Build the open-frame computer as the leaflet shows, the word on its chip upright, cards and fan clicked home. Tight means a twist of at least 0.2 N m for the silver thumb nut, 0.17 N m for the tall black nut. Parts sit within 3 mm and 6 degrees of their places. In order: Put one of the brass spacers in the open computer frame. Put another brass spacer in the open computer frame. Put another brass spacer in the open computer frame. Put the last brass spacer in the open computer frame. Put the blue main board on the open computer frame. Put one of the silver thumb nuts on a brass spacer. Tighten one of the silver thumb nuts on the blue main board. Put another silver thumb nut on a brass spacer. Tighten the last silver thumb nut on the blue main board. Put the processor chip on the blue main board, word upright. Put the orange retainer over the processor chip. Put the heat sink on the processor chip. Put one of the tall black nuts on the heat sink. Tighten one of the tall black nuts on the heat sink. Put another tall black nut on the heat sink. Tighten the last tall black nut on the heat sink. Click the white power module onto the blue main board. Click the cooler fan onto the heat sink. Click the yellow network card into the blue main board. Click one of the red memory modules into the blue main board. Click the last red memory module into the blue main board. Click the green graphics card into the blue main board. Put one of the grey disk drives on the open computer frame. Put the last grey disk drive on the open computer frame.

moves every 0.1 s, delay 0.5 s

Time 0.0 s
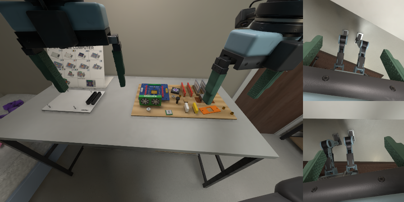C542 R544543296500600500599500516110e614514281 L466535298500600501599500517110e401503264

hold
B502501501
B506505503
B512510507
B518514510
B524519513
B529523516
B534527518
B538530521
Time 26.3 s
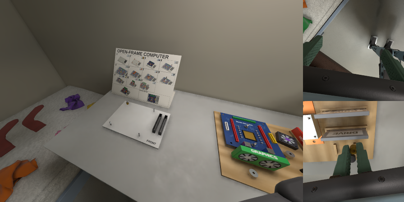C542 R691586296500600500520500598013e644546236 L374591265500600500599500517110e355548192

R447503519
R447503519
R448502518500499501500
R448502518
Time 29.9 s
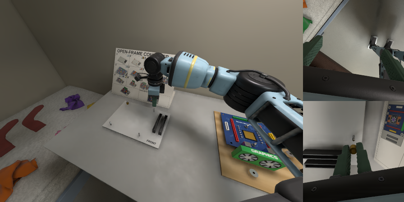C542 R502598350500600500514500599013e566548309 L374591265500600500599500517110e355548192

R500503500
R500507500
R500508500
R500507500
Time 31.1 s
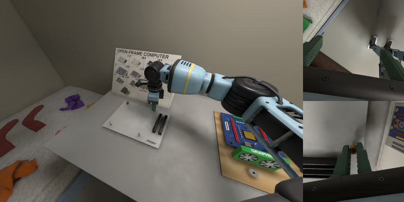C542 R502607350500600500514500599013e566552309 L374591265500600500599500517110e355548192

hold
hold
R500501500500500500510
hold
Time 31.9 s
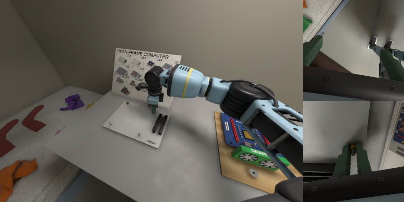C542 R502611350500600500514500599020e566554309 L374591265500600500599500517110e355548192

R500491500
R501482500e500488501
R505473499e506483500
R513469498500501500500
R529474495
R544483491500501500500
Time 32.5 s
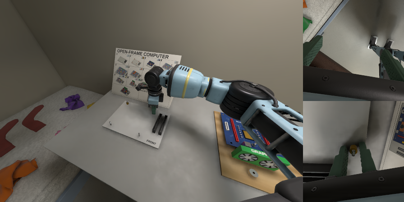C542 R502610350500600500514500599023e566554309 L374591265500600500599500517110e355548192

R551492487500502500500
R552497485e552498485
R551500483499501500500e549498482
R551500481499501500500e547500479
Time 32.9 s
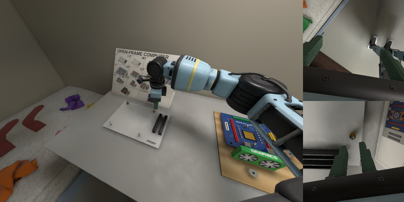C542 R509598349500600500515500599023e573548308 L374591265500600500599500517110e355548192

R550500480499502500500e545500476
R549500478
R548499477500501500500
R548500476500501499500
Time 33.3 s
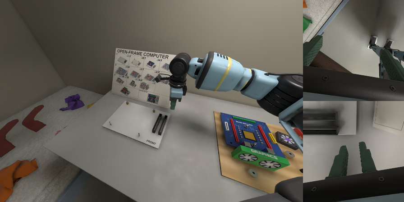C542 R531596342500600500517500598023e596547302 L374591265500600500599500517110e355548192

R548500475500502499500
R548500475
R548500474499501500500
R547499473499501500500
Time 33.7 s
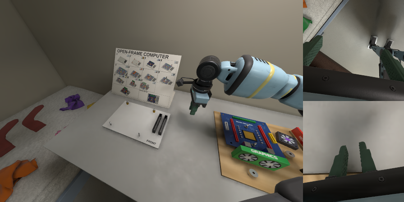C542 R553596332500600500519500598023e615547289 L374591265500600500599500517110e355548192

R546499473500502500500
R546500472
R546500472499501500500
R546500471499502500500
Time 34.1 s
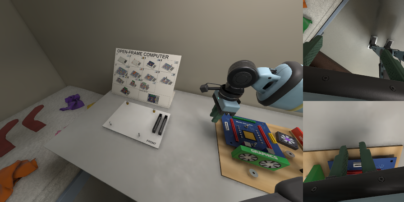C542 R574596321500600500522500598023e631548271 L374591265500600500599500517110e355548192

R546500470
R545500470e508501448
R544500470500501499500e504504450
R544500470500502500500
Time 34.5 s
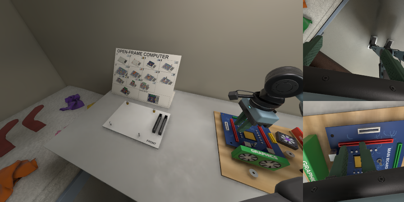C542 R594595308500600500524500597023e642548249 L374591265500600500599500517110e355548192

R545499470500502500500
R545500469
R544500468500502499500e492502460
R544499468e491505462
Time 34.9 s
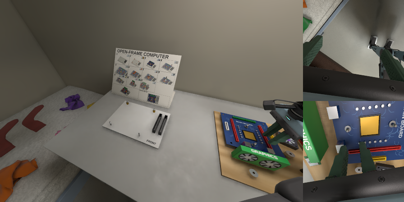C542 R613595295500600500526500597023e645548226 L374591265500600500599500517110e355548192

R544499468500501500500
R544500468499501500500
R543501467499502500500
R543500467e490502477
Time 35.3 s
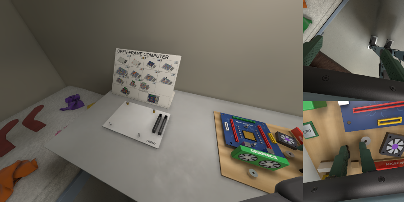C542 R632595281500600500528500596023e643548206 L374591265500600500599500517110e355548192

R543499467500502499500e491504481
R543499467e492502484
R542500467500501500500e494499488
R542500467500501500500e495498491
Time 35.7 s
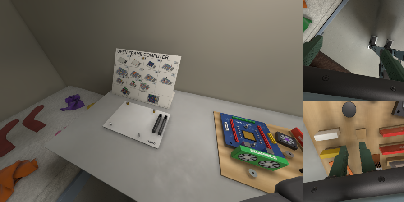C542 R651596267499600500530500595023e638549192 L374591265500600500599500517110e355548192

R542500467500502499500e498498496
R540501468e499499498
R536504471500501499500
R531509475500502500500
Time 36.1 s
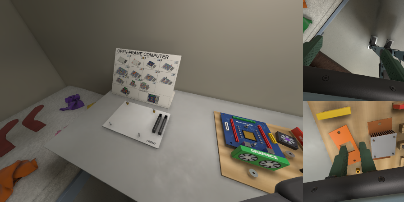C542 R670595252499600500532500595023e635550185 L374591265500600500599500517110e355548192

R523513481
R516515488500501499500
R508513494
R503510498
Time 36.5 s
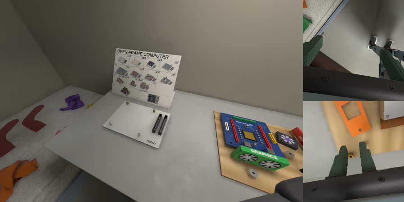C542 R687596238500600500534500594023e634549184 L374591265500600500599500517110e355548192

R500507500
R500504500
hold
R500500500
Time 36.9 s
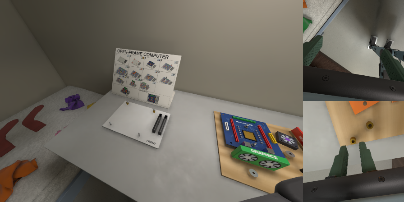C542 R695602232500600500536500593023e635550185 L374591265500600500599500517110e355548192

hold
hold
R499505500500505500500
R499510500500510500500
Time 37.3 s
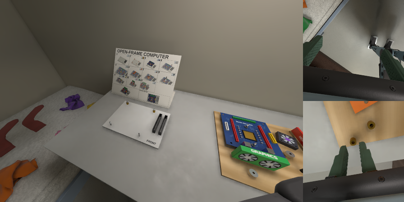C542 R695604232500600500536500593023e635551185 L374591265500600500599500517110e355548192

R499513500500508500500
R499514500500505500500
R500512500
R500508500
R500504500
hold
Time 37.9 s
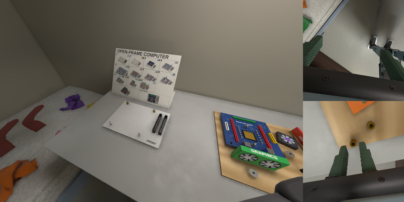C542 R694607232500600500544500590023e634552184 L374591265500600500599500517110e355548192

hold
R500500500500500500488
hold
hold
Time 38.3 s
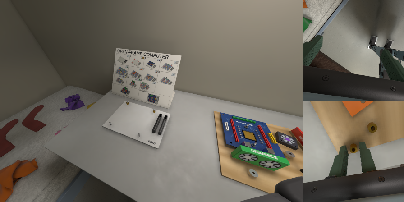C542 R694611232500600500546500589023e634554184 L374591265500600500599500517110e355548192

hold
hold
R500500500500500500497
hold
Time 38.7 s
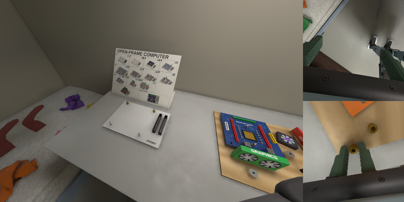C542 R694611232500600500546500589013e634554184 L374591265500600500599500517110e355548192

hold
R500492500e500501500
R499482501
R495473504
R488467509500499500500
R476470519500498500500
R466477528499497501500
R460486532e501500502
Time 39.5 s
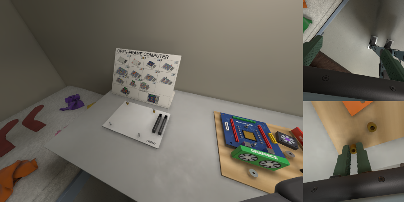C542 R694608232500600500546500589013e634553184 L374591265500600500599500517110e355548192

R457493533500498500500
R456496533501498500500
R455497532500498501500
R454498531500498501500
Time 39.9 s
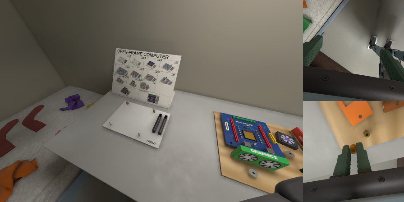C542 R685595240500600500544500590013e634548184 L374591265500600500599500517110e355548192

R454498530500498501500e507501513
R453497530500497501500e509503518
R453497529500497500500e509500519
R452498528e509498523
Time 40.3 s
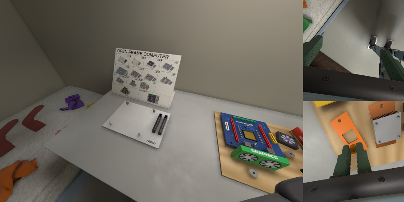C542 R666592254500600500541500591013e635548185 L374591265500600500599500517110e355548192

R451498527500498501500e510500527 Le500500500
R452497526e511500530
R452498525501498501500e509498535
R450499524500497500500e509498539
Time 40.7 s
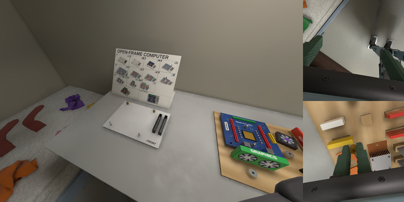C542 R645591267501600500538500593013e638548192 L374591265500600500599500517110e355548192

R449498523500497500500e507498546
R450497523e505498548
R450498521500498501500e502500551
R449498520
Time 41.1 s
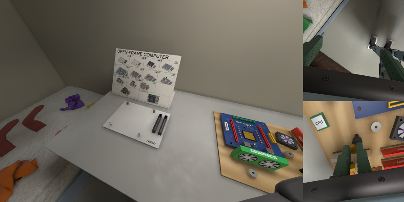C542 R624590279500600500535500593013e643548206 L374591265500600500599500517110e355548192

R448499519500498500500
R448499518500498500500
R447498517500498501500
R447498516500498501500
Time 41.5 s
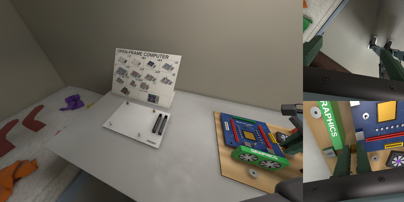C542 R602589289500600500532500595013e645547227 L374591265500600500599500517110e355548192

R447499515500497501500
R447499514e469498554
R446499513500498500500e464495552
R446498513501498500500
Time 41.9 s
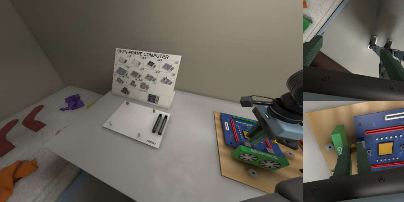C542 R579589297500600500529500596013e640547253 L374591265500600500599500517110e355548192

R446499511501498500500
R446500510500498501500
R446500509500497501500
R446499508
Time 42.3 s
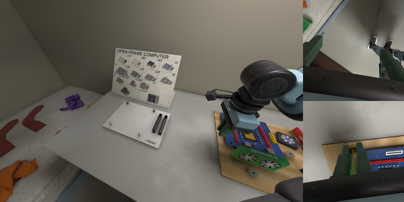C542 R556588303500600499526501597013e627546278 L374591265500600500599500517110e355548192

R446499507500498500500e449494526
R445499506500498500500
R445500505501498501500
R446502504501497501500
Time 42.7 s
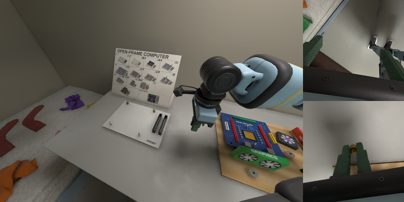C542 R532588308500600500523500597013e607546296 L374591265500600500599500517110e355548192

R448504503
R454510502500498500500e454502506
R462516502500498500500e463505503
R474519501500498501500e475508501
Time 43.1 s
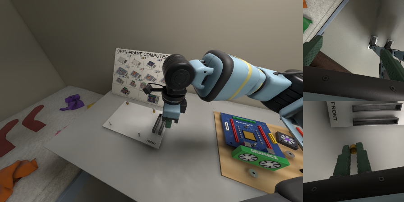C542 R509588311500600500520500598013e584544306 L374591265500600500599500517110e355548192

R485520500500498501500
R494518500
R498513500501499500500
R500507501
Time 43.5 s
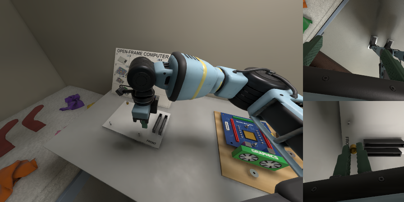C542 R488591312501600500516500599013e564545309 L374590265500600500599500517110e355548192

R500503500
hold
hold
hold
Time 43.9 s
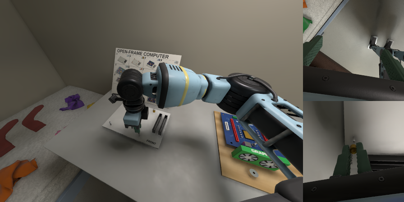C542 R484599313500600500514500599013e560549309 L374591265500600500599500517110e355548192

R501504500
R501507500
R501508500
R501508500
R500509500
R500510500
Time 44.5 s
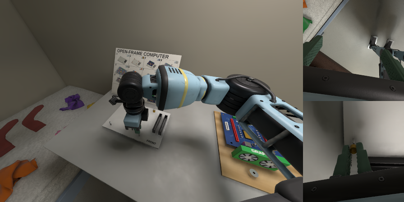C542 R484600313500600500514500599013e560550309 L374591265500600500599500517110e355548192

R500511500
R500511500
R500510500
R500508500
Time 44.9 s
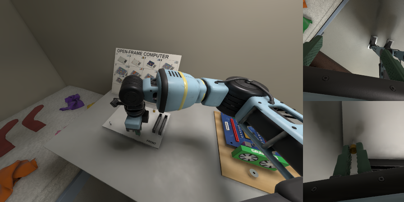C542 R484603313500600500514500599013e560552309 L374591265500600500599500517110e355548192

R500506500
R500504500
hold
hold
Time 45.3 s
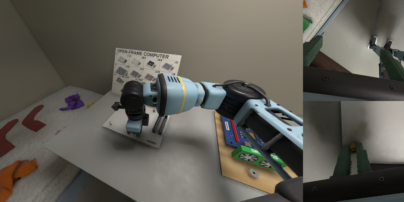C542 R484608313500600500514500599013e560555309 L374591265500600500599500517110e355548192

R500501500500500500510
hold
hold
hold
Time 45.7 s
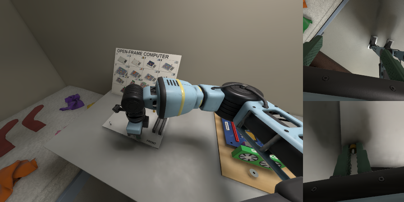C542 R484610313500600500514500599013e560555309 L374591265500600500599500517110e355548192

hold
hold
R500492500
R501482500
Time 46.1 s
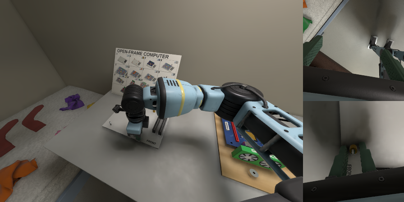C542 R484610313500600500514500599023e560556309 L374591265500600500599500517110e355548192

R504472500e503482501
R509465499e508478501
R525468498e525482499
R541476497
R550485497
R554494495
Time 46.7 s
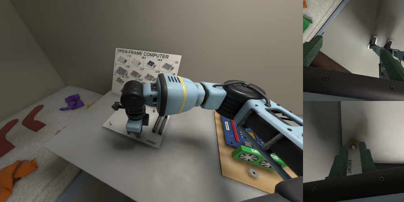C542 R485603313500600500514500599023e561551309 L374591265500600500599500517110e355548191

R554497495
R554499495e551500483
R555499494499499499500e553497478
R555498493
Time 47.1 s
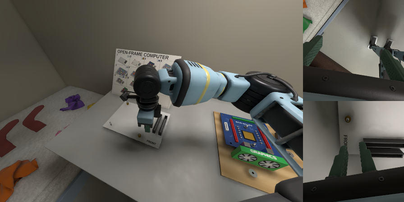C542 R500593311500600501514499599023e576547308 L374592265500600500599500517110e355548192

R554497494500500500500
R554500493
R554499493
R554499493
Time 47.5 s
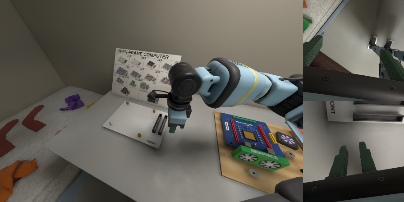C542 R525592308500600500513500599023e600546300 L374591265500600500599500517110e355548191

R553499492
R553499491
R554499491500499500500
R554499490
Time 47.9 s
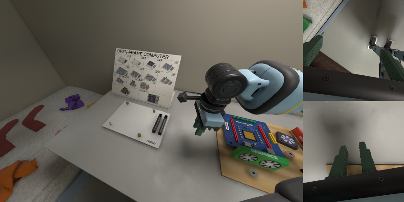C542 R548591305500600500513500599023e621547284 L374591265500600500599500517110e355548191

R554499489
R553500489
R553500488
R553499488e508500452
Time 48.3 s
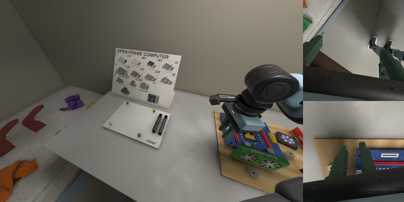C542 R572591301500600500513500599023e637548262 L374591265500600500599500517110e355548192

R553499487e504504455
R553500486
R552500484
R552499483500499499500
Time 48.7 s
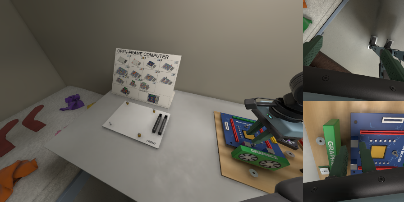C542 R595590296499600500513500599023e644546238 L374591265500600500599500517110e355548192

R551500483
R551500482e495501473
R551500480e495505477
R550500479
